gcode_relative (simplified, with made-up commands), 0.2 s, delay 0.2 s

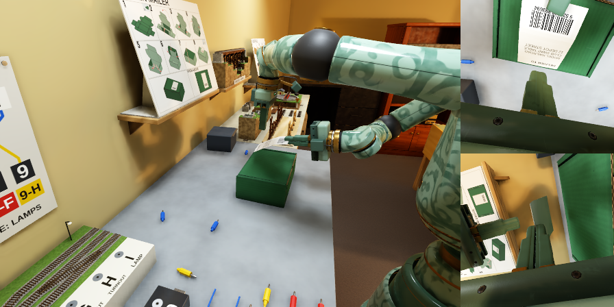R 510 85 164, 97 14 -17, -17 -5 -98, 0. L 596 108 200, 5 3 -100, -31 95 1, 0. Base. Camera 188 797 465, 56 -72 -42, -78 -62 1

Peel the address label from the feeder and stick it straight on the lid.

T1 G91 G1 X0.0 Y0.0 Z0.0 A0.0 B0.0 C0.0 S0.3
T2 G91 G1 X0.0 Y0.0 Z0.0 A0.0 B0.0 C0.0 S0.1
